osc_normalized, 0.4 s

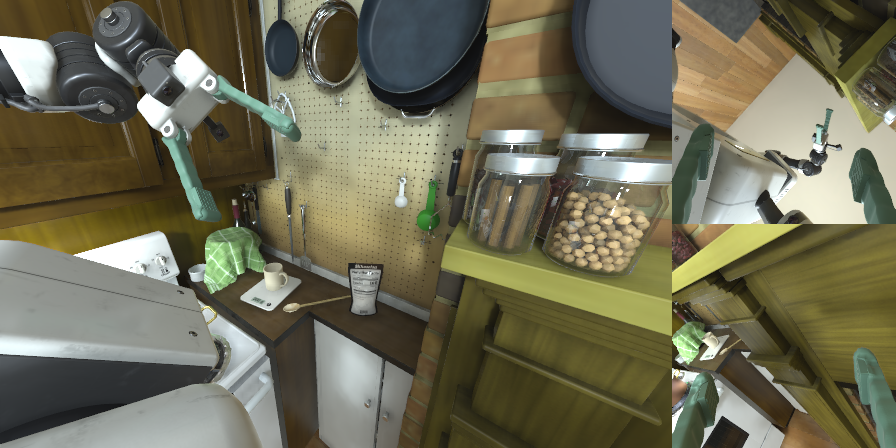R 416 -327 408, 51 80 -31, 72 -59 -37, 124. L 240 346 601, 22 -77 -60, 66 -34 67, 124. Camera 147 72 642, 59 72 -37, 77 -64 0

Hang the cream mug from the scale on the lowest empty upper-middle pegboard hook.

[0.000, 0.000, 0.000, 0.000, 0.000, 0.000, -1.00, 0.176, 0.397, -0.305, 0.008, -0.177, 0.169, -1.00]
